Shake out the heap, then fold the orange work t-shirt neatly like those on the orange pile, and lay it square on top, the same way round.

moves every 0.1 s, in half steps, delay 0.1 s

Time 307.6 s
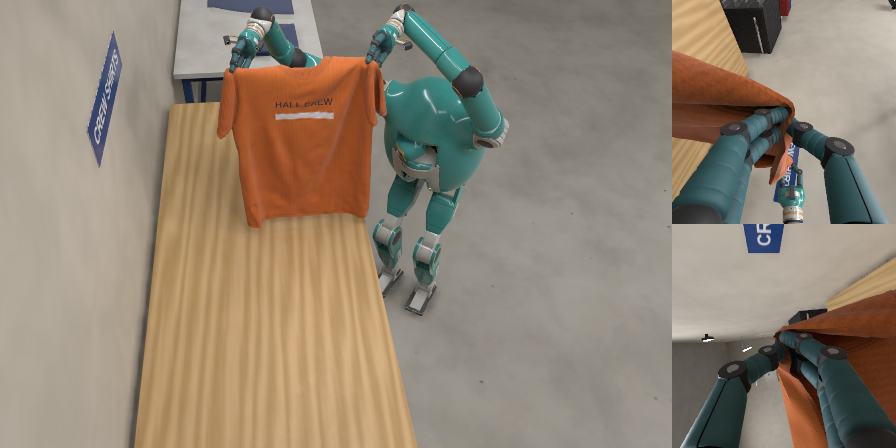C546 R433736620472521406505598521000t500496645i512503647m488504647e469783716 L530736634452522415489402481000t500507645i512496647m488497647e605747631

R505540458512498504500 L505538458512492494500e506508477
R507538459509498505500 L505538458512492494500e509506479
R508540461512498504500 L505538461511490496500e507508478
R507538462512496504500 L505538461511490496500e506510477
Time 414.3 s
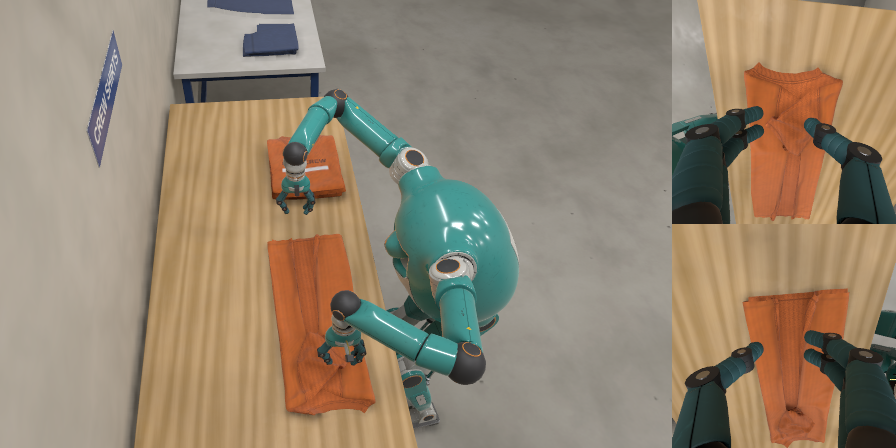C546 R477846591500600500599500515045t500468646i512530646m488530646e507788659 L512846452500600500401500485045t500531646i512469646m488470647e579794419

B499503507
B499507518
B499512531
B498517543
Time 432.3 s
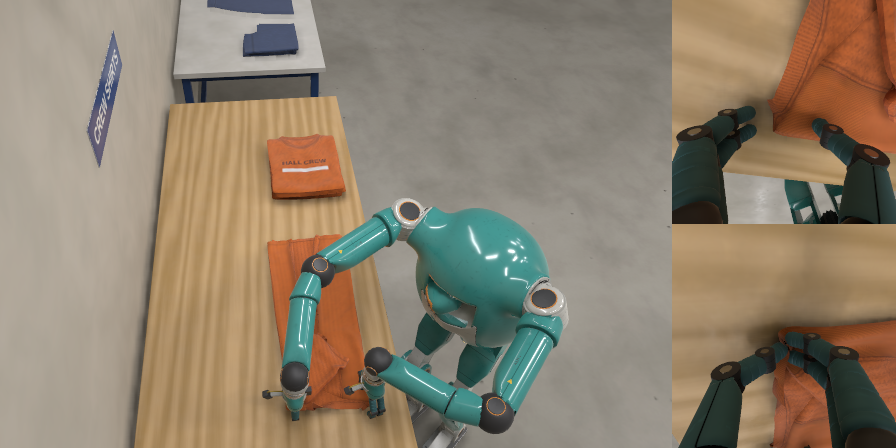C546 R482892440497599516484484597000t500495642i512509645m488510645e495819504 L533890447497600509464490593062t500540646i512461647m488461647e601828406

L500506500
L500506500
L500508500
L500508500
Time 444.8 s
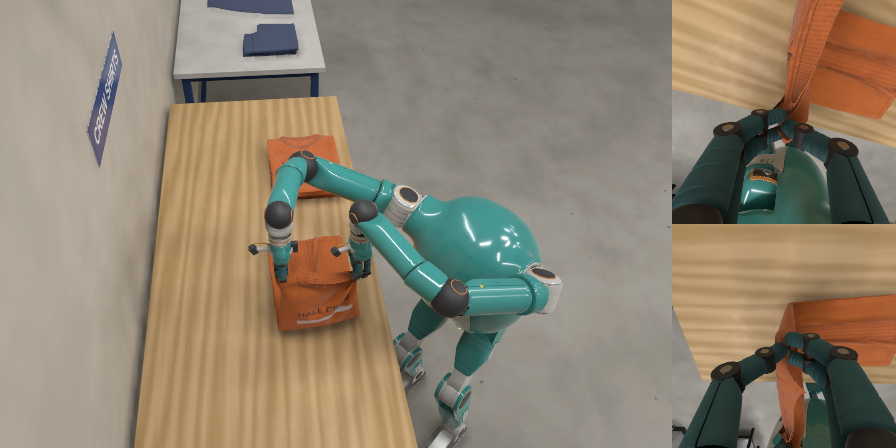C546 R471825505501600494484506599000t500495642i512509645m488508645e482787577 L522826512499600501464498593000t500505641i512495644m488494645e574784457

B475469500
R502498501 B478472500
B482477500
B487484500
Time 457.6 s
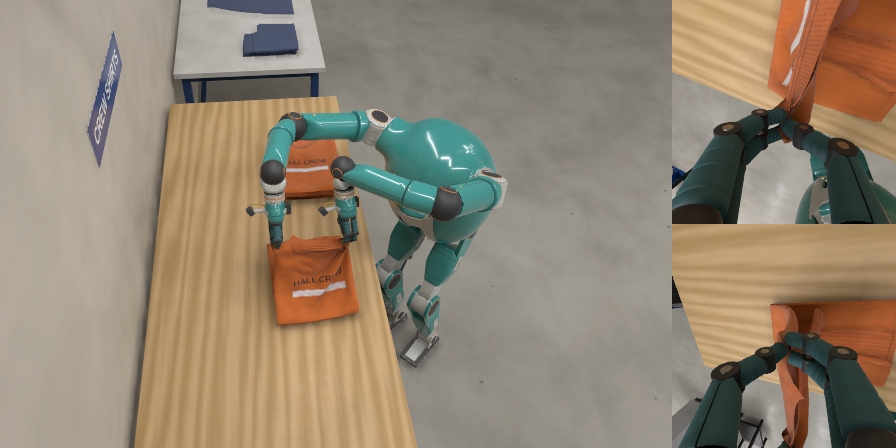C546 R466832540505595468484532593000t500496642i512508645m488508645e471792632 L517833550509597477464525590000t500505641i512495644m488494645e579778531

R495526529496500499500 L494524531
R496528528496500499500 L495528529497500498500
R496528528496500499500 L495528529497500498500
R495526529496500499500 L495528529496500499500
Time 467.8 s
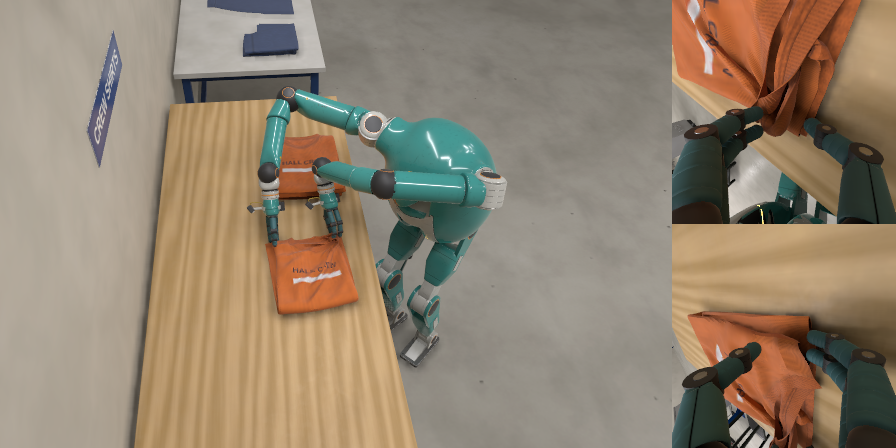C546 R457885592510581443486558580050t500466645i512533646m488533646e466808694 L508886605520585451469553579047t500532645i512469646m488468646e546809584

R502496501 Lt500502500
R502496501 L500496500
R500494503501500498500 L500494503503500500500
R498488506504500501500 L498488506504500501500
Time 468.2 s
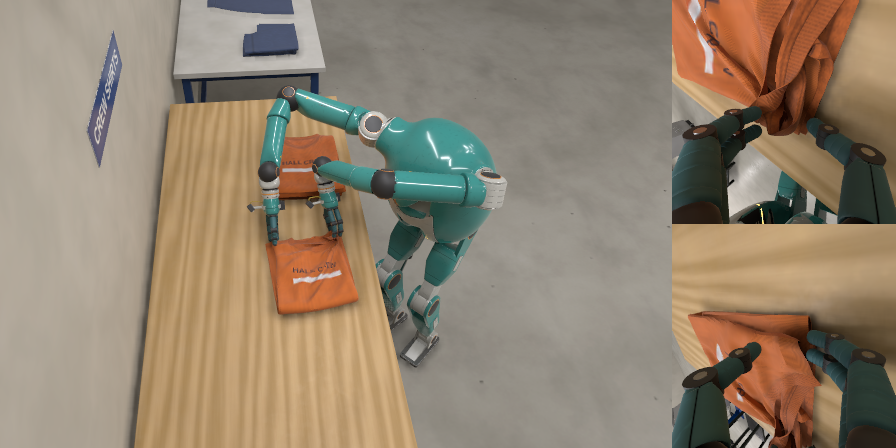C546 R457884593509582444486557581050t500466645i512533646m488533646e466808694 L508885605519585452468552579050t500534645i512468646m488467646e546808583

R497482510509500502500 L498484509508500503500
R498480512509500502500 L500480510508500503500
R500480510509500502500 L500480510508500503500
R498480512510500500500 L498480512510500503500
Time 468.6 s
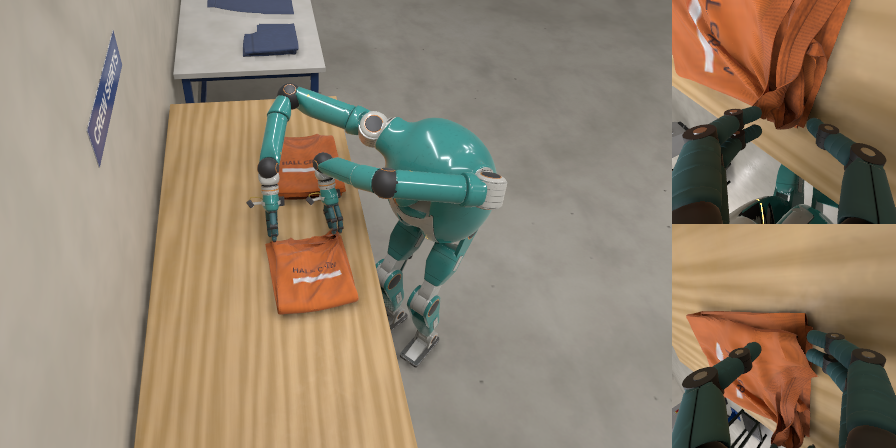C546 R457880595508585448486553584050t500466645i512533646m488533646e466806695 L508882607517588456468547582050t500534645i512468646m488467646e546806581

R497478510510500500500 L497480510510500503500
R498476506512500502500 L499476504512500504500
R500472500513500503500 L499472502513500506500
R501470498515500504500 L500468497513500506500
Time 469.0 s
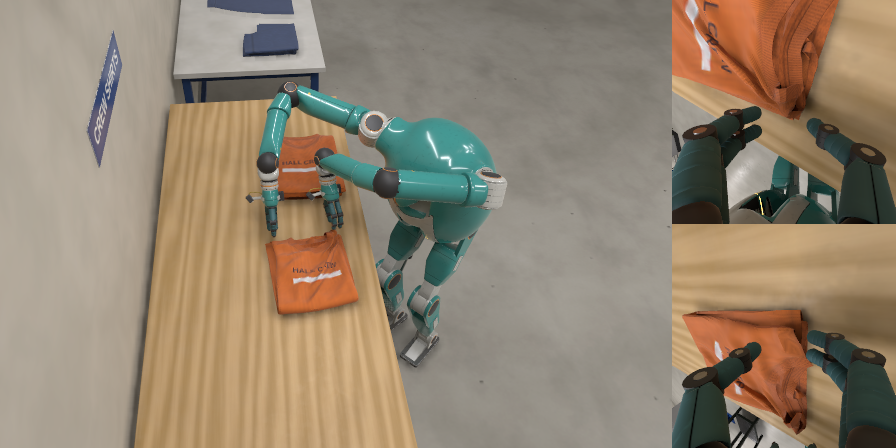C546 R456876597508589455485545588050t500466645i512533646m488533646e467804694 L508877609515592464466539586050t500534645i512468646m488467646e547802577

R500468497516502502500 L501470498513500506500
R500468497516502502500 L501470498513500506500
R501470498516500502500 L500470500513500506500
R500470500516500502500 L500470500513500506500
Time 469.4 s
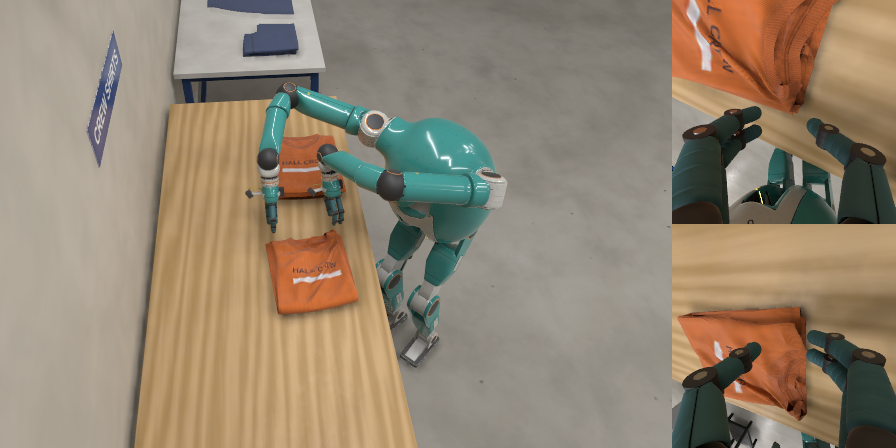C546 R457869597505594466485535593050t500466645i512533646m488533646e466803691 L508870609511596473465529589050t500534645i512468646m488467646e549798570

R500472500513500503500 L501472498513500506500
R500484500 L501482498
R500494500503500500500
R500500500
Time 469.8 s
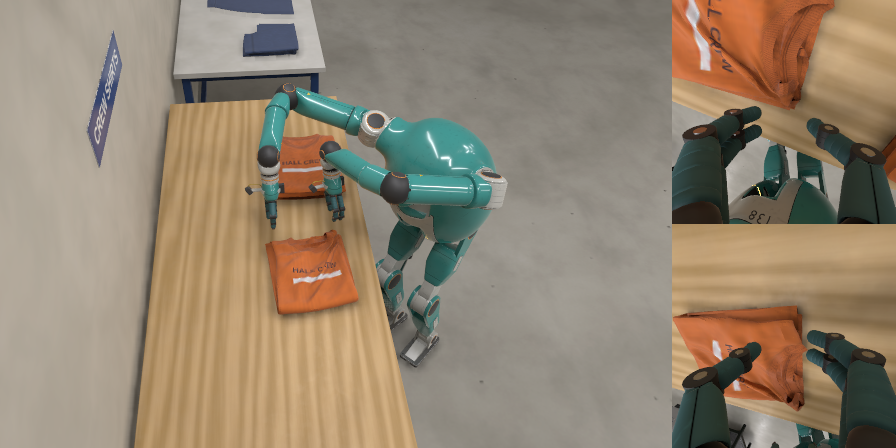C546 R457865597504596473484527595050t500466645i512533646m488533646e465802687 L508866609508598480464521591050t500534645i512468646m488467646e551795564

hold
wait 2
R501502498 L500502500
hold
hold
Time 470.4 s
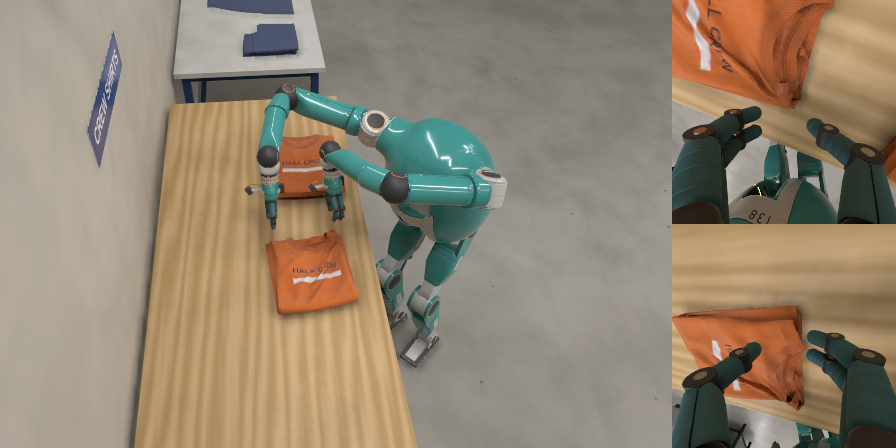C546 R457865597504596473484527595050t500466645i512533646m488533646e464802687 L508866609508598480464521591050t500534645i512468646m488467646e551795564

hold
R503504500 L502504494503502500500t500505500i500494500m500494500
R503508500 L504506488503504500500t500514500i500486500m500486500
R504510498502500501500 L504510485504506501500t500521500i500478500m500479500
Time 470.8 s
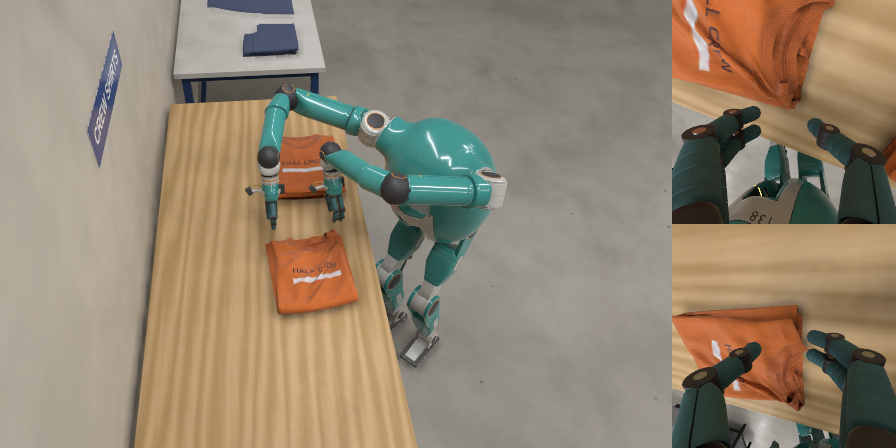C546 R457865597504596473484527595050t500466645i512533646m488533646e464802687 L508866608508598481465520591055t500537645i512465646m488465647e551795563

R504512498 L504510482504506501500t500524500i500474500m500474500
R506514499503500500500 L505512481504506501500t500520500i500476500m500479500
R506516499503500500500 L505512481504506501500t500513500m500485499
R506516499 L506514479506508502500t500509500
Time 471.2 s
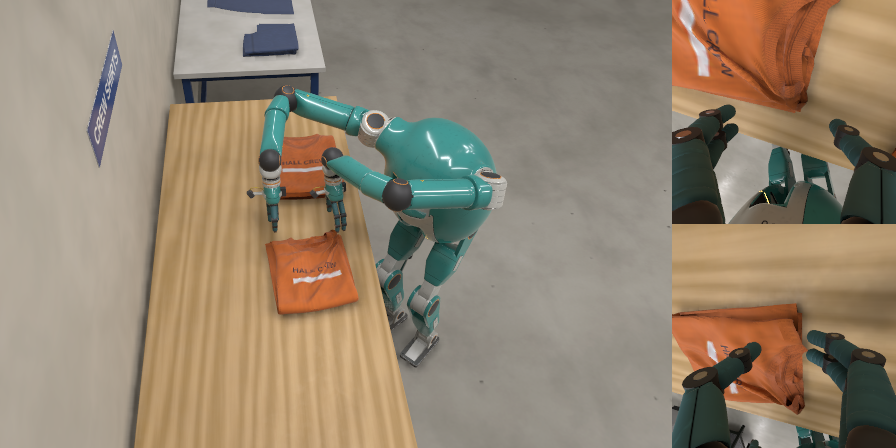C546 R458868597504597475484526595050t500466645i512533646m488533646e464803686 L509869604506598484469517594109t500563646i512436647m488437647e552796558

R507516498502500501500 L506516477506508502500t500506500
R507516498504500501500 L506516477506508502500m500498500
R507518498 L506516477506508502500t500501500
R507518498 L506516477507510501500t500499500
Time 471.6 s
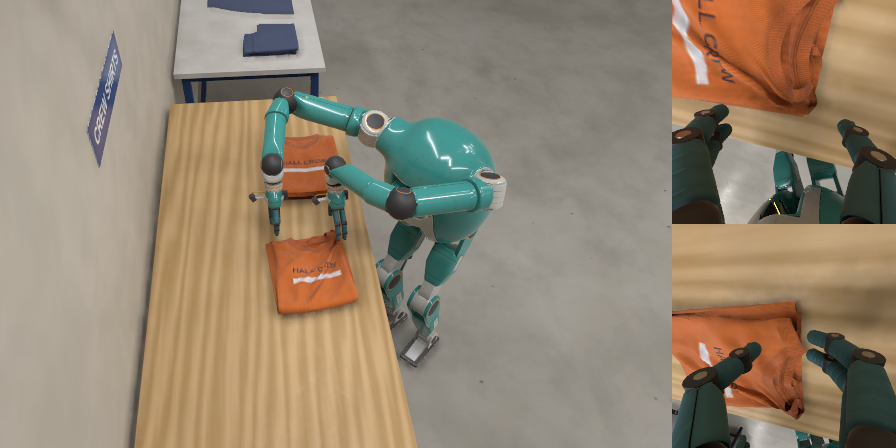C546 R459871596504597477484523596050t500466645i512533646m488533646e463804684 L510872600504599488475513596121t500570646i512432647m488432646e554798551

R508518499502500501500e496498492 L506516477507510501500
R508518499 L507516475504508501500
R507516498503500500500 L507516475504508501500
R506518499504500501500 L506516477506508502500
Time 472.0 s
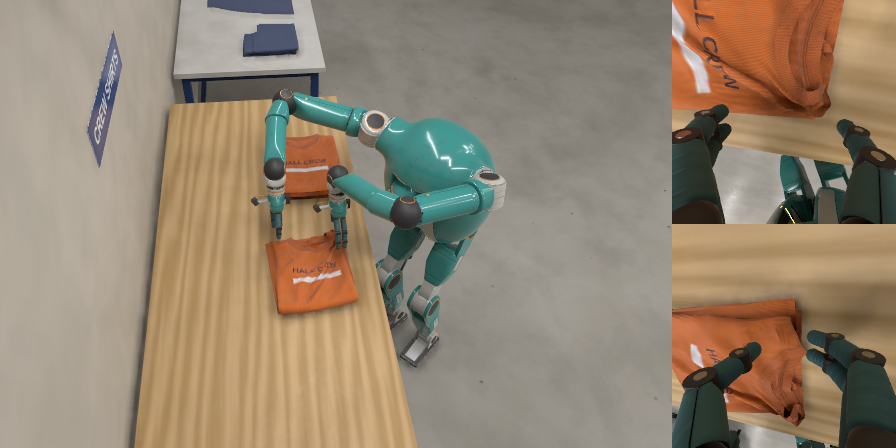C546 R461876596503598478484522596050t500466645i512533646m488533646e463805682 L512876594502600493482508598120t500569646i512432647m488432646e558802543

R506518499 L506514477506508502500
R506516499503500500500 L506514477504508501500
R506514499 L506514479504508501500
R506514499502500501500 L506514482504508501500
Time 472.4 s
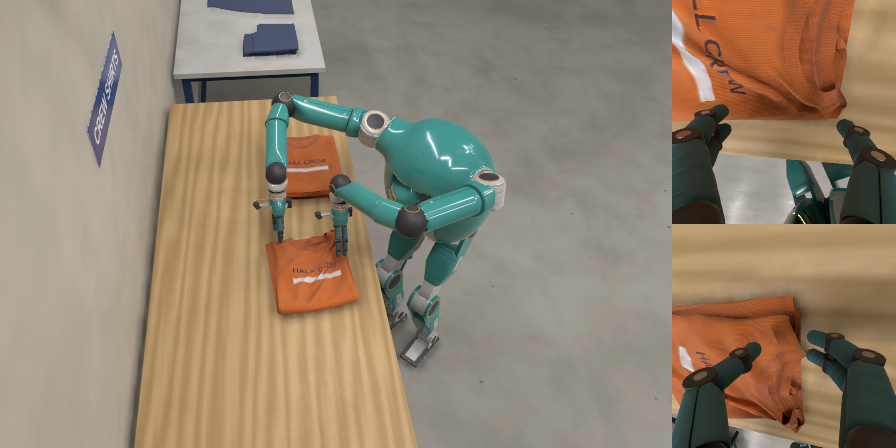C546 R462879596503598480484520597050t500466645i512533646m488533646e462806681 L513879590501600496487504599120t500569646i512432647m488432646e561804538

R506514499 L504510482504506501500
R504512498503498500500 L501508486504504501500
R504510498 L503508487504504501500
R503510500 L503510492
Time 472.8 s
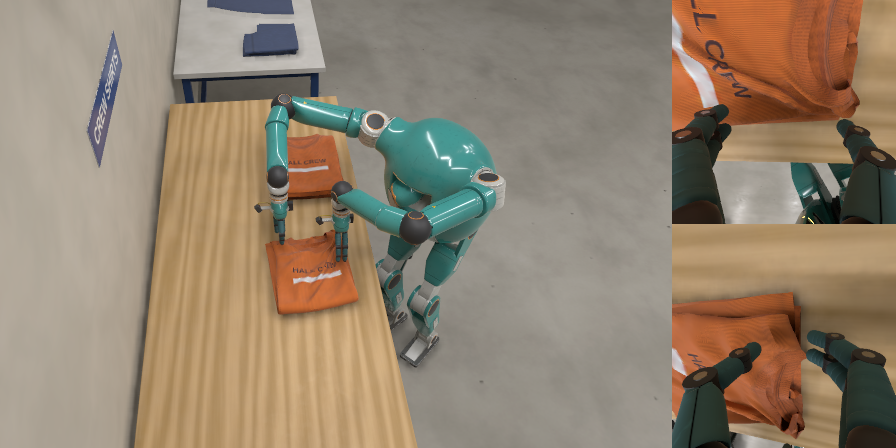C546 R463882595503598482483519597050t500466645i512533646m488533646e462807679 L513881586500600500491500600120t500569646i512432647m488432646e564806534

R500510500 L501510498
R500512500 L499512502
R500514500 L499516502
R500516500 L500518500e498502503
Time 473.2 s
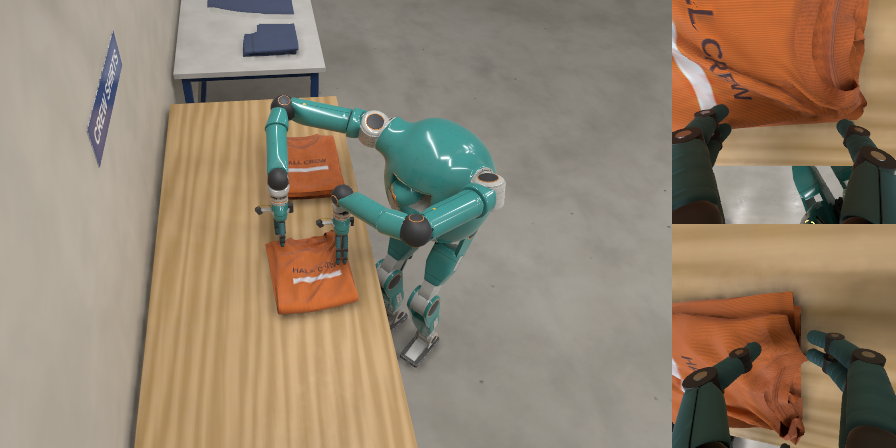C546 R464885595503598482483518597050t500466645i512533646m488533646e462808679 L514884586500600500492500600120t500569646i512432647m488432646e564808533

R500516500 L500516500
R500516500 L500514500
R500518500 L500516500
R500514500 L498514499
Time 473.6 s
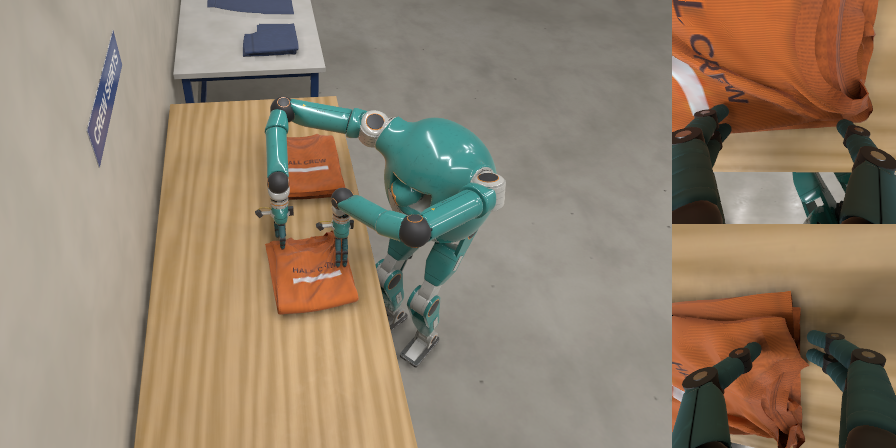C546 R464888595503598482483518597050t500466645i512533646m488533646e461809678 L514887586500600500492500600120t500569646i512432647m488432646e564808534

R500510500 L500512500
hold
hold
hold
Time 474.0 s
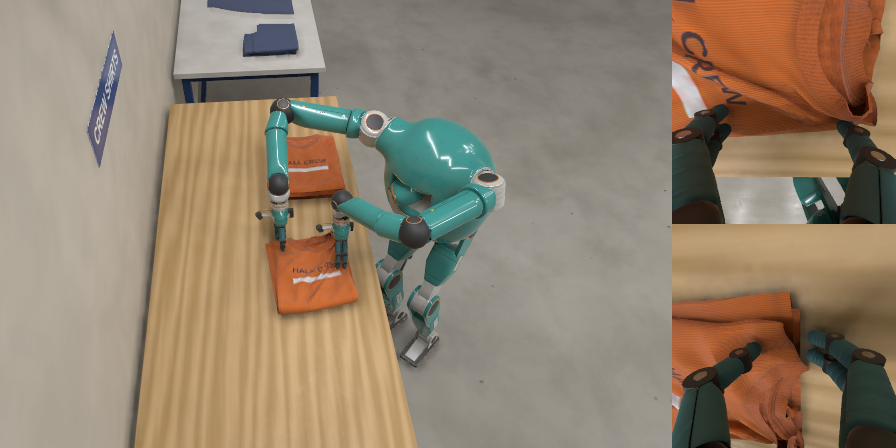C546 R464889595503598482483518597050t500466645i512533646m488533646e461810678 L514889586500600500492500600120t500569646i512432647m488432646e563810534

hold
hold
R499500502
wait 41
R500500500502500501500 L498502499
R498502499504502501500 L498504499
R498502499506502502500 L498506499
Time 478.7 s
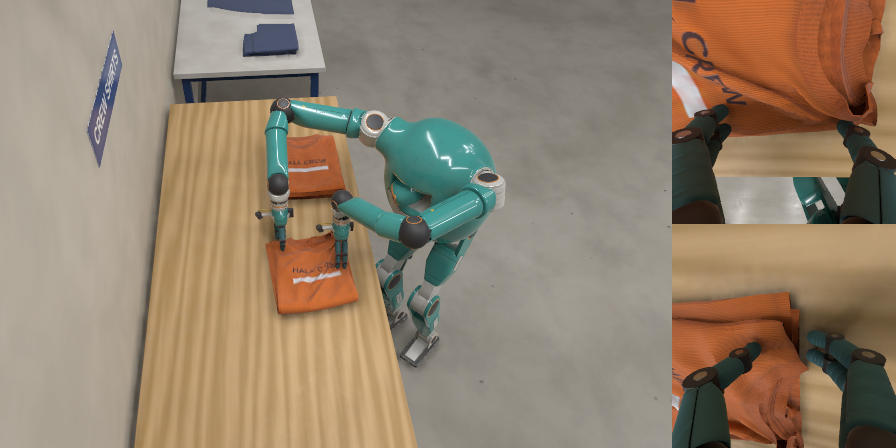C546 R463889596503598482483518597050t500466645i512533646m488533646e461810678 L513889586500600500492500600120t500569646i512432647m488432646e563810534

R498502499506500502500
R501502498504500501500 L500504500
R500504500506500499500 L500504500
L498504499
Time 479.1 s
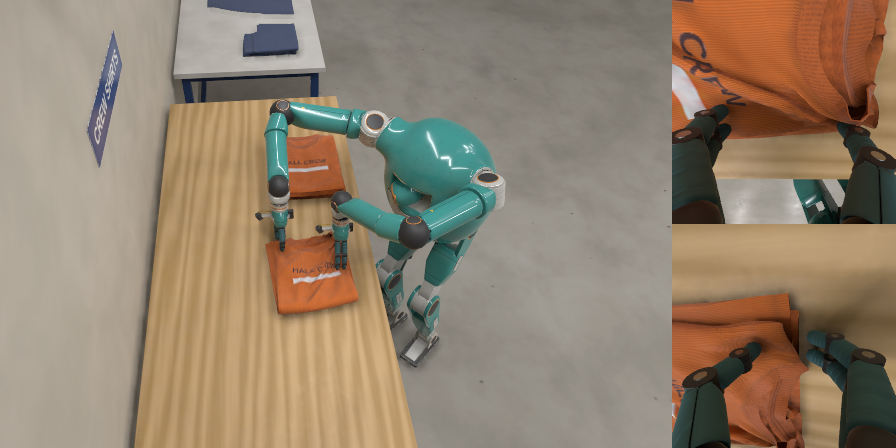C546 R463890595502599487484514598050t500466645i512533646m488533646e461811675 L513890586500600500492500600120t500569646i512432647m488432646e563811534

hold
R500500500
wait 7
Li500501500m500501501
hold
hold
hold
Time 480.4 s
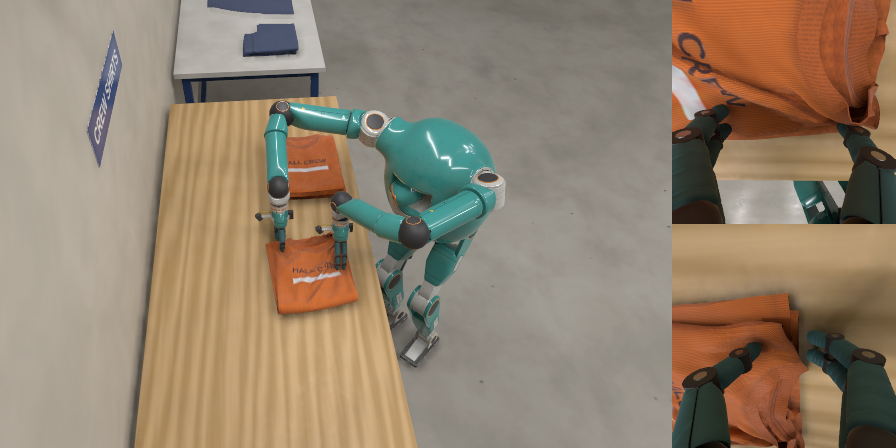C546 R463890595502599488484512598050t500466645i512533646m488533646e461811675 L513890586500600500492500600120t500569646i512433647m488432646e563811534

hold
Lm500500499
hold
Li500499499
Li500499500
hold
hold
Lt500500499
hold
hold
hold
Lt500500501i500501500
Lm500500501
Lt500499501
Rt500501501
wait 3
